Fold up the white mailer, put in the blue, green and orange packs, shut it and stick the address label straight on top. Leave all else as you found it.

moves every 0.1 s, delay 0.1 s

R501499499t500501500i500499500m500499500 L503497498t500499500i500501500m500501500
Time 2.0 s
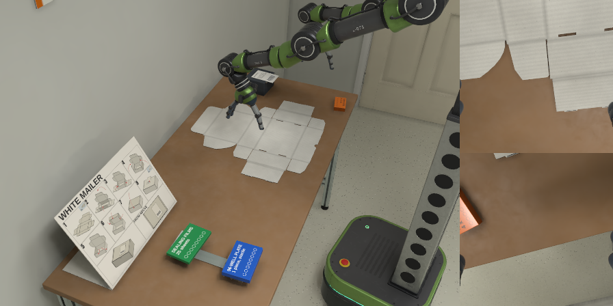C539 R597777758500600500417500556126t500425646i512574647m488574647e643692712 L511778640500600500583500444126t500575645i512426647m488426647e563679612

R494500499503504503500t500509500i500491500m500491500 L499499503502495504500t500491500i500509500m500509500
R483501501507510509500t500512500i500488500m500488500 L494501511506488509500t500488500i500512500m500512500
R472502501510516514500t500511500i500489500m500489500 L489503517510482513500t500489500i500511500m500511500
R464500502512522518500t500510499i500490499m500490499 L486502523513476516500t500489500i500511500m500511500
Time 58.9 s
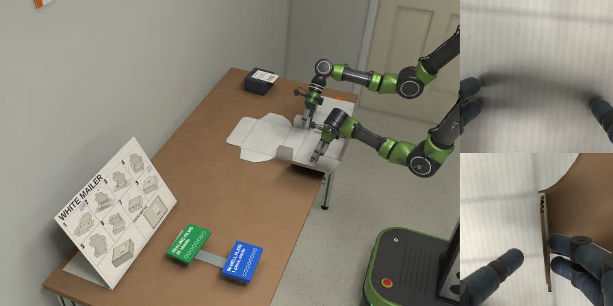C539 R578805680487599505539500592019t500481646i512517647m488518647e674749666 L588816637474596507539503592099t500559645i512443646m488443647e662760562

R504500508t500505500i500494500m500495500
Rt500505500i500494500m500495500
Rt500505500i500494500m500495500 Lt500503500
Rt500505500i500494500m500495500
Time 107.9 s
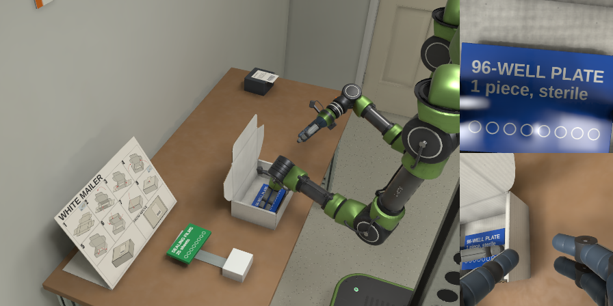C539 R565780614433574494534538586030t500475645i512523646m488523646e667762572 L533816569476597510540500592126t500575645i512429647m488429647e604761490

hold
Lt500487504i500512503m500512503
L501497499501500500500t500496502i500504501m500504501
L501486499t500501500i500499500m500499500
L500471499t500502500i500498500m500498500
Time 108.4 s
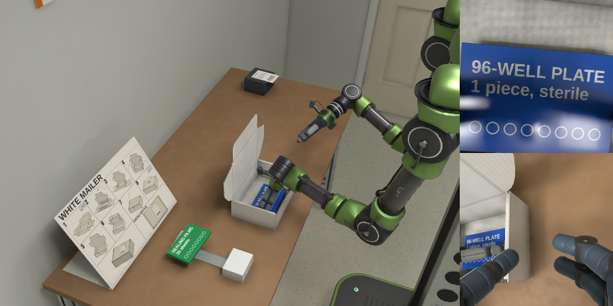C539 R565780614433574494534538586030t500475645i512523646m488523646e667762572 L533815569476597510540500592126t500578644i512429647m488428646e604761489

L500454499t500502499i500497499m500497499
L499444496t500506496i500491496m500491496
L492446481t500514490i500483490m500484490
L482455463t500516489i500481488m500481488
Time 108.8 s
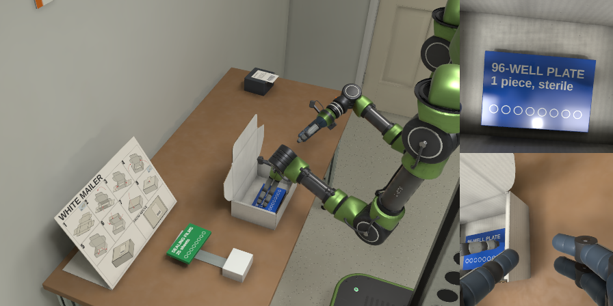C539 R565780614433574494534538586030t500475645i512523646m488523646e667762572 L533799568476596511540500592126t500584640i512420643m488420643e603761490

L472471443t500511492
L466484430
L463492422
L461495420
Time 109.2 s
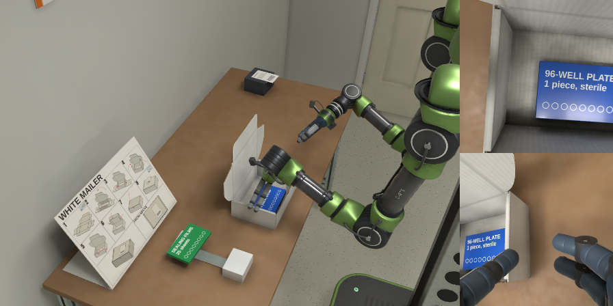C539 R565780614433574494534538586030t500475645i512523646m488523646e667762572 L522791547476596511540499592126t500595632i512406634m488406634e602761485

L456497423499500500500
L449499429499501500500
L441502442
L434504455498502499500
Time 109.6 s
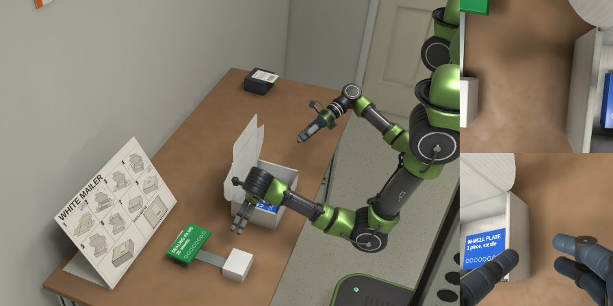C539 R565779614433574494534538586030t500475645i512523646m488523646e667762572 L506790523476596512541499591126t500595632i512406634m488406634e594760482

L429506468498502499500
L427507476498502499500
L429507482499502499500
L434506484499502499500
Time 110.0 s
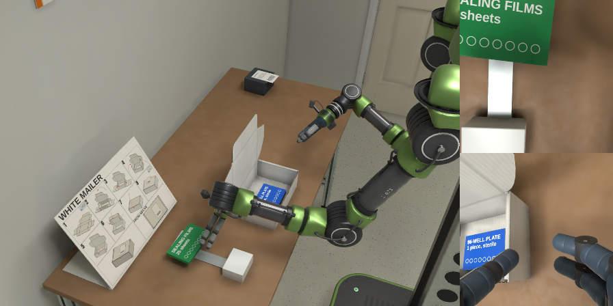C539 R565780614433574494534538586030t500475645i512523646m488523646e667762572 L482793513479597511543499590126t500595632i512406634m488406634e572751482

L445504487499502500500
L457503491499502500500
L474501495
hold
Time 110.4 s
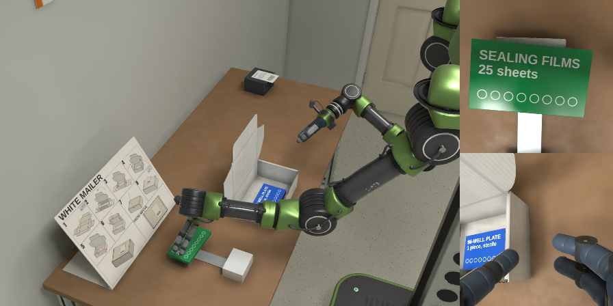C539 R565780614433574494534537586030t500475645i512523646m488523646e667762572 L466795510480597511545500589126t500595632i512406634m488406634e556739481

hold
hold
hold
L501500500
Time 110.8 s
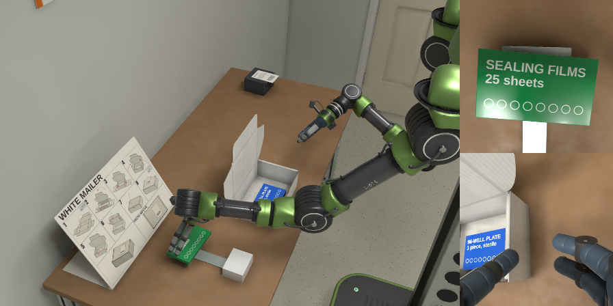C539 R565779614433574494534538586030t500475645i512523646m488523646e667762572 L465795509480597510545500589126t500595632i512406634m488406634e555739481

L501508500t500495504i500505504m500505504
L500522501
L500533501i500504503
L500537501t500494504i500506504m500506504
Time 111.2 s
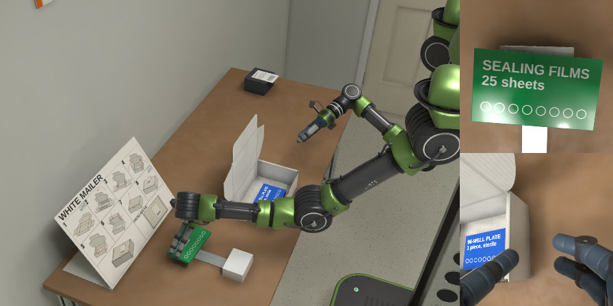C539 R565780614433574494534537586030t500475645i512523646m488523646e667762572 L465801510480597510545500589126t500591636i512410637m488410637e554738482

L500530501t500494505i500507505m500507505
L501517500t500494504i500507504m500507504
Lt500494504i500507504m500506504
Lt500492505i500507504m500506504
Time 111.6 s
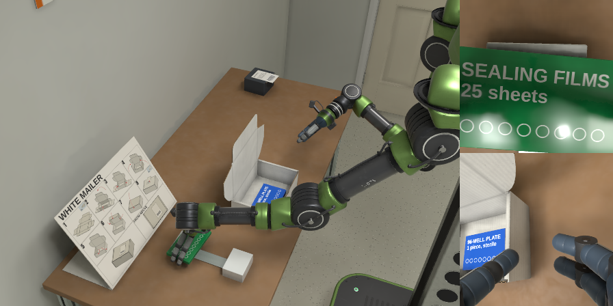C539 R565780614433574494534537586030t500475645i512523646m488523646e667762572 L465809510480597510545500589126t500584641i512418642m488418642e553736482

Li500505503m500505503
Lt500497501i500501500m500502501
L501501500t500491504i500504502m500507503
Lt500484506i500510504m500512505
L501500500t500480507i500514505m500516506
hold
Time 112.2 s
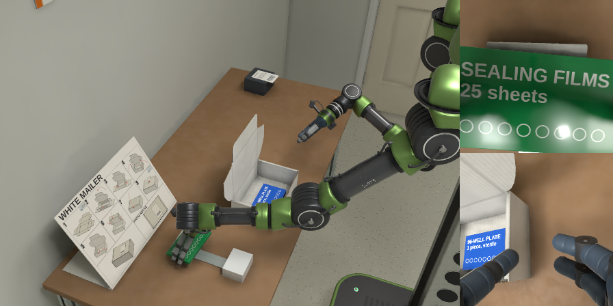C539 R565780614433574494534538586030t500475645i512523646m488523646e667762572 L465808510480597511545500589126t500580643i512420643m488419643e553736482

Lt500481507i500515505m500517506
hold
L502493500m500516506
L505480501
L516467504
L535460507
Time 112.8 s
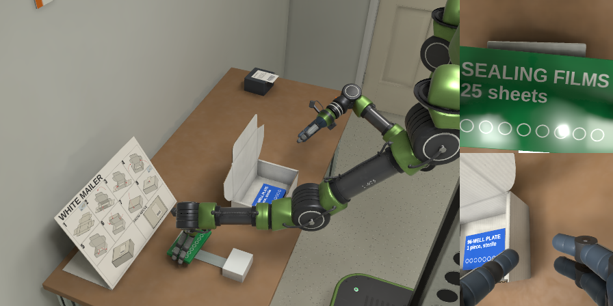C539 R565780614433574494534537586030t500475645i512523646m488523646e667762572 L465805510480597510545500589126t500580642i512421643m488420643e555739482

L558465512500499500500
L578477515500498500500
L589489521500497500500
L593496528500497499500
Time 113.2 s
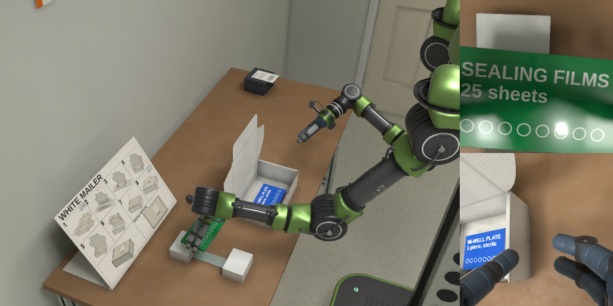C539 R565779614433574494534537586030t500475645i512523646m488523646e667762572 L484795514479597510544500590126t500580642i512421643m488420643e577753482

L586499539500497499500
L575500553
L562501565
L551501574501499500500
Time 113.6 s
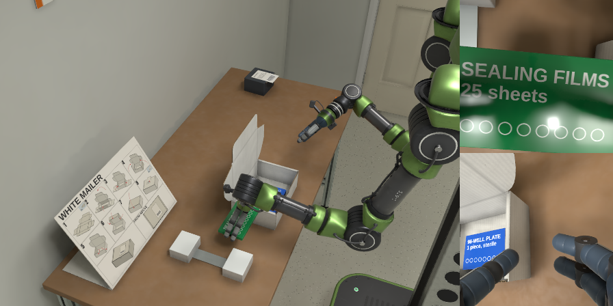C539 R565779614433574494534537586030t500475645i512523646m488523646e667762572 L511795528479597509541501591126t500580642i512421643m488420643e598760484

L545501579
L543501581
L539507575
L533518563
